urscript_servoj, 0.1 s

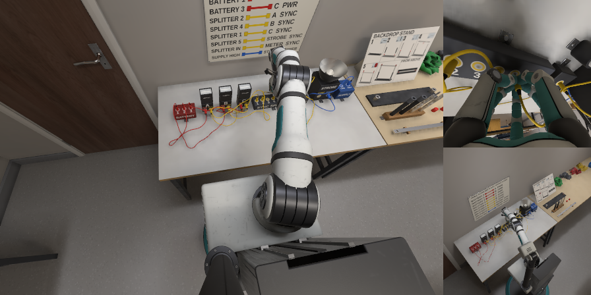R joints 18 77 44 -20 66 111, 701 -291 827, -18 -27 -95, -47 -82 32, 6, tips 0 -10 142, 10 -3 142, 7 9 142, -8 9 142, -10 -4 142. Torso joints 734. Base. Camera 5 176 1659, 44 -7 -90, -17 -99 0
servoj([0.3153, 1.3486, 0.7620, -0.3498, 1.1450, 1.9401])
rq_move(245)
set_thumb([0.000, -0.010, 0.142])
set_index([0.010, -0.003, 0.142])
set_middle([0.007, 0.009, 0.142])
set_ring([-0.008, 0.009, 0.142])
set_little([-0.010, -0.004, 0.142])
set_torso([0.734])
set_base([0.000, 0.000, 0.0000])

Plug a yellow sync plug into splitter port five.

servoj([0.3148, 1.3529, 0.7608, -0.3547, 1.1425, 1.9429])
rq_move(226)
set_thumb([0.000, 0.011, 0.126])
set_index([-0.020, 0.007, 0.115])
set_middle([-0.013, -0.017, 0.114])
set_ring([0.012, -0.016, 0.115])
set_little([0.021, 0.007, 0.114])
set_base([0.000, 0.000, -0.0002])
